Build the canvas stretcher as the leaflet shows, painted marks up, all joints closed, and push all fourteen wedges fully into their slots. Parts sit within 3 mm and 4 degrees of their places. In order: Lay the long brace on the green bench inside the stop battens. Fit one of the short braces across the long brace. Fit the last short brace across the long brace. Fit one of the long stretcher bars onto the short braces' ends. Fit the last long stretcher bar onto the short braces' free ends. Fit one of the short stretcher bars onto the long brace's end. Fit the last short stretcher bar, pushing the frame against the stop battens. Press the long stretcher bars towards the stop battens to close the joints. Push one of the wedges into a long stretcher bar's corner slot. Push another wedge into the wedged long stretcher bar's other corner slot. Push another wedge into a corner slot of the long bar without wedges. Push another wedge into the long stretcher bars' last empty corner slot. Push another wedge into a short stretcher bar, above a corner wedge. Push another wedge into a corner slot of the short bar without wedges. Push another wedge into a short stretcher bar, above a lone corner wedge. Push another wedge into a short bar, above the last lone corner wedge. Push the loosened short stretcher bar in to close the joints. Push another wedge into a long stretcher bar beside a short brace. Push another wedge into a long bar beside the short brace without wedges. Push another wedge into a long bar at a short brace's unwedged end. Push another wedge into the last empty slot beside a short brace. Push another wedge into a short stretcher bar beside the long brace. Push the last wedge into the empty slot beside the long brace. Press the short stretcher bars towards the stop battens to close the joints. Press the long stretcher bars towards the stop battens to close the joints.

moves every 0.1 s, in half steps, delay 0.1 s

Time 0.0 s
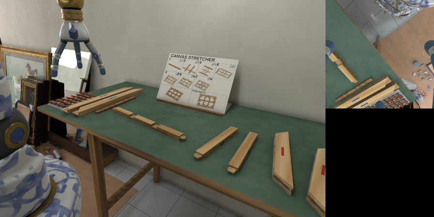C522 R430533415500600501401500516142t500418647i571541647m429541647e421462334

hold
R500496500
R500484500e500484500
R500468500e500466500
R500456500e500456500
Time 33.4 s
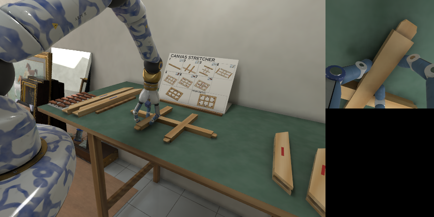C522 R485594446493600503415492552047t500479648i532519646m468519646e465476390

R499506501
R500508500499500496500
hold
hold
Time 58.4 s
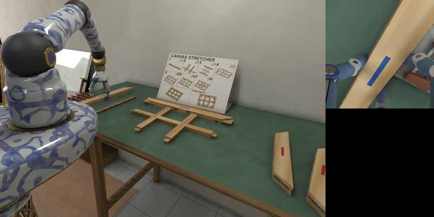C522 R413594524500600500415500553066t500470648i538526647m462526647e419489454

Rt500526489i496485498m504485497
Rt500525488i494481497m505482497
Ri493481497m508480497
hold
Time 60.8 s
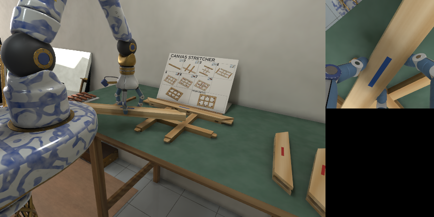C522 R467579440498600498516502599063t500472648i538525646m463526646e439446413

R565498397497542501500
R557498409497536501500
R548502425496530498500
R536520442496524498500
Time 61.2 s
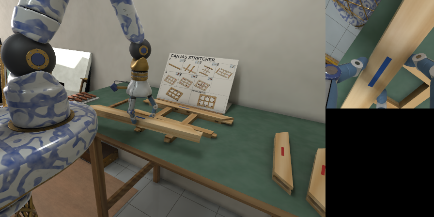C522 R481579417497600498546503589063t500472648i538525646m463526646e448445403

R528540456498518499500
R518552475500510500500
R506552492
R501532498
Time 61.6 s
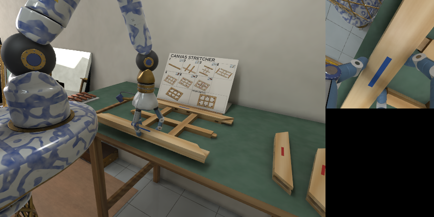C522 R486590411497600498553504584063t500472648i538525646m463526646e459451405

R500510500
hold
hold
hold
hold
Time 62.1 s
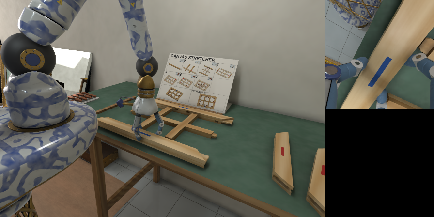C522 R486591411497600498553503585063t500472648i538525646m463526646e461452405

R498496499
hold
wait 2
R507506505497500501500
R512514507497500503500
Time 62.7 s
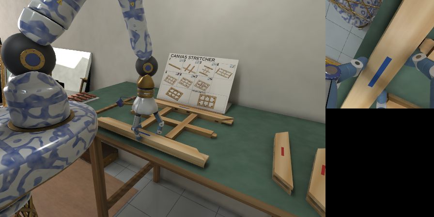C522 R485591411497600498553504585063t500472648i538525646m463526646e461453406

R513512510
R509508510e503512519
R506502511e499508517
R507500514e500506511
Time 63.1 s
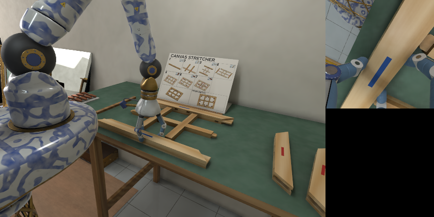C522 R488594413496600496553506584063t500471648i538525646m463525646e462455410

R510498513e499504506
R511498516e499506506
R510498517e501506507
R511498516e501506507
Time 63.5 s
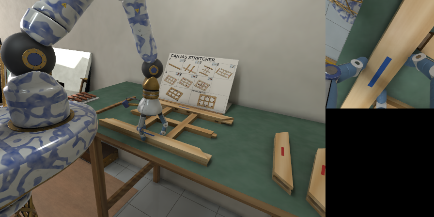C522 R490594416496600496553505584063t500471648i537525646m463525646e462456412

R507498510e500504504
Re500502500
hold
hold
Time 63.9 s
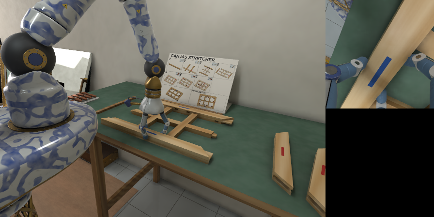C522 R491594418496600496553505584063t500471648i537525647m463525646e462457413

R509498519
R521498537501500503500
R526500546
R524500545
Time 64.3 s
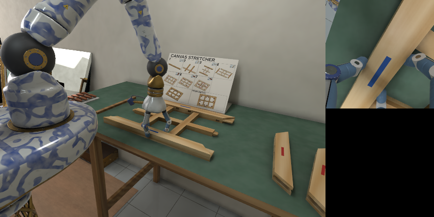C522 R493594423495600496553506584063t500471648i537525647m463525646e462458415

R519498537
R516500524502500501500
R508498512
R507498510
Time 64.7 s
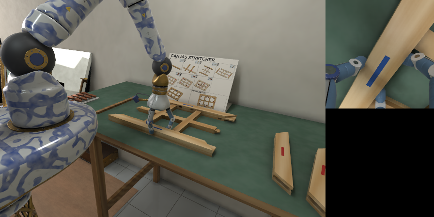C522 R497594429495600496553506584063t500468649i537522647m463522646e462461419

hold
hold
Rt500490500i507504500m494503500
Rt500482499i511506500m490506500
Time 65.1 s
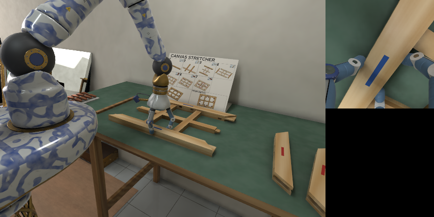C522 R497594429495600496553506584063t500467649i537521647m463521646e462461419

Rt500482499i514509499m486509499
R500500500t500482498i505504500m495504500
Rt500495498i497499500m502499500
Rt500503499i493495500m505497501
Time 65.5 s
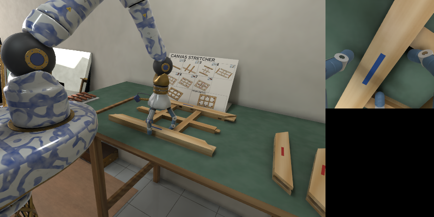C522 R497594431495600497553505584093t500444647i547527647m454527646e462461419

Rt500507500i495497500
Rt500506500
hold
Rt500502500
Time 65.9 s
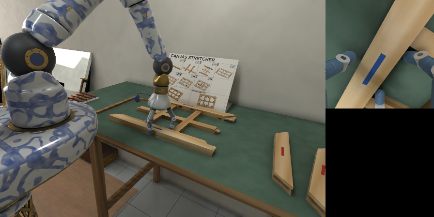C522 R497594430495600497553505584081t500452647i542524647m457525646e462461418

Rt500501500
hold
R501498498
R501480498
R500460500
R498448499
R498446499
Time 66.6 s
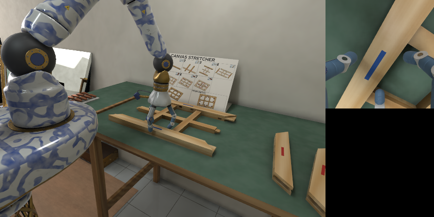C522 R497588430495600497553505584081t500453647i542524647m457525647e458457416

R500466500
R502488501
hold
R500500500
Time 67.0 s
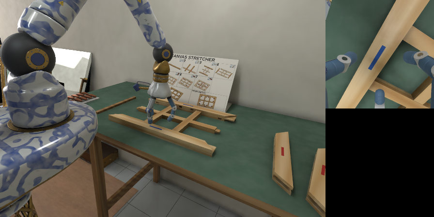C522 R497583430495600497553505584081t500453647i542524647m457525647e456454414

hold
B501494500
B502484499
B504473500
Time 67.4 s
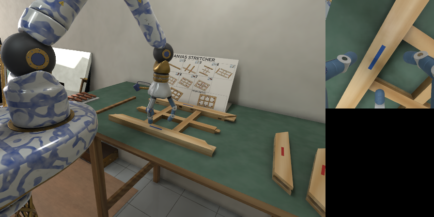C522 R499582430495600497553505584081t500453647i542524647m457525647e459454413

B505464500
B505456500
B506449500
B507444500
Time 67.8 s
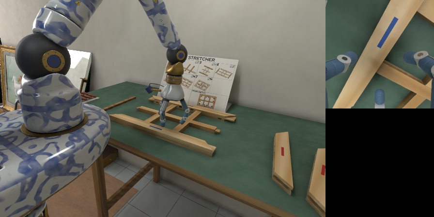C522 R512583424495600497553505584081t500453647i542524647m457525647e470454408

B508442500
B507444500
B507447500
B506452500
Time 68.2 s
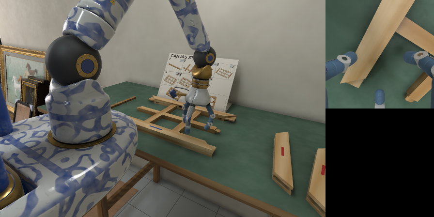C522 R534583413495600497553505584081t500453647i542524647m457525647e493454397

B505459500
B504468500
B503479500
hold
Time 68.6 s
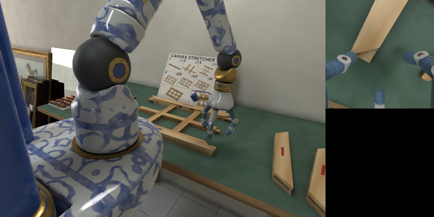C522 R551583405494600497553505584081t500453647i542524647m457525647e510454389

hold
hold
hold
hold
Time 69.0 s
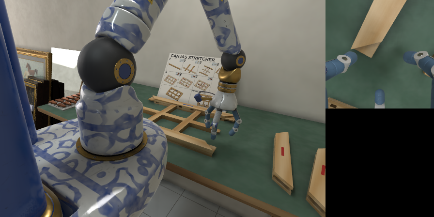C522 R552583404495600497553505584081t500453647i542524647m457525647e511454389

hold
E501500
E516500
E545499
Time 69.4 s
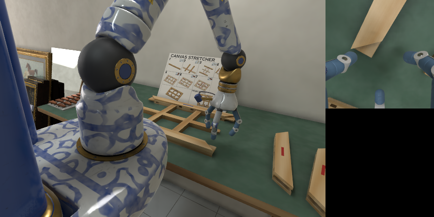C522 R552583404495600497553505584081t500453647i542524647m457525647e511454389

E579499
E606499
E618499
E611499
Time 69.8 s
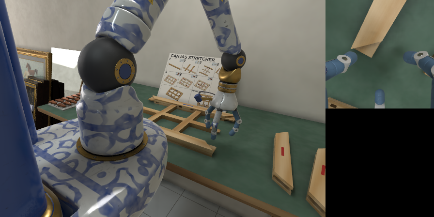C522 R552583404495600497553505584081t500453647i542524647m457525647e511454389

E586499
E552499
hold
hold
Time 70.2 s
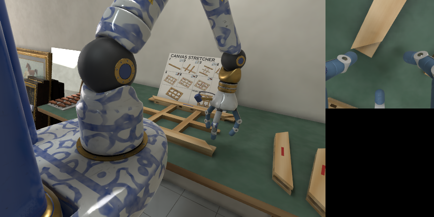C522 R552583404495600497553505584081t500453647i542524647m457525647e511454389

hold
hold
hold
hold
R521500488500488500500
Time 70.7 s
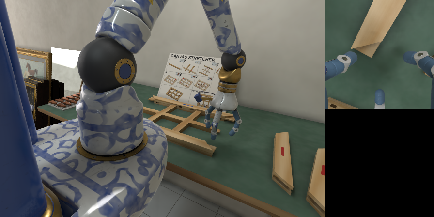C522 R552583404495600497553505584081t500453647i542524647m457525647e511454389

R542500477502474499500
R559500469502466499500
R569500464501460497500
R584500457502450499500
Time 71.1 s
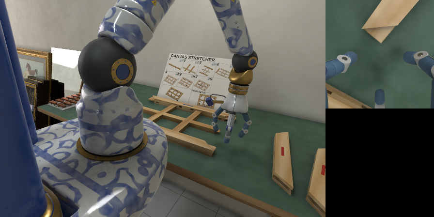C522 R562583399496600497536505593081t500453647i542524647m457525647e516456386

R599500448502440499500
R610500442504434498500
R613500441504430498500
R614500441504430498500
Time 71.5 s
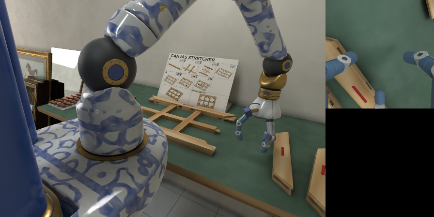C522 R587583387498600497484503599081t500453647i542524647m457525647e532463374

R610500442504434498500
R594500450504444498500
R577500458504454498500
R564500467504462498500
